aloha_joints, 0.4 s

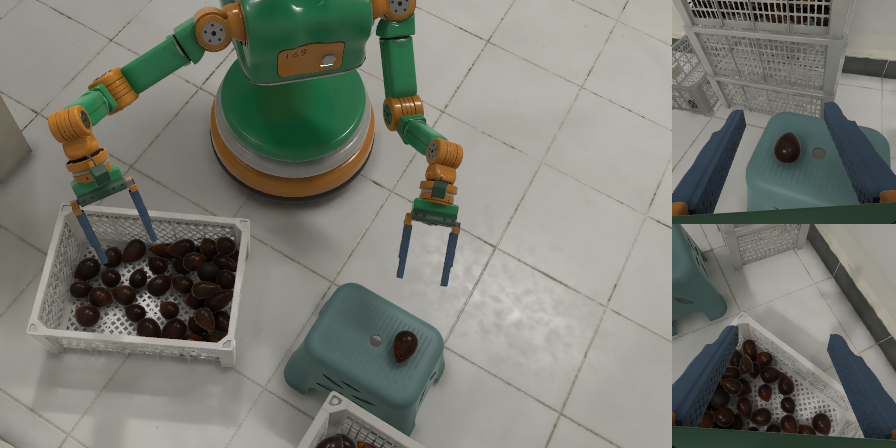R joints 37 67 9 81 77 -91 157, 442 -405 441, 68 18 -71, 26 -97 0, 80. L joints 42 -2 4 85 24 -66 156, 599 99 400, 83 -38 -40, -41 -91 0, 70. Torso joints 178. Camera 1028 -263 1596, -42 17 -89, 25 97 7
[0.740, -0.038, 0.063, 1.481, 0.414, -1.157, 2.714, 0.88, 0.641, 1.167, 0.166, 1.416, 1.347, -1.583, 2.741, 1.00, 0.178]

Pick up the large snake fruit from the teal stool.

[0.754, -0.036, 0.060, 1.480, 0.411, -1.169, 2.723, 0.88, 0.676, 1.171, 0.141, 1.408, 1.348, -1.590, 2.744, 1.00, 0.134]
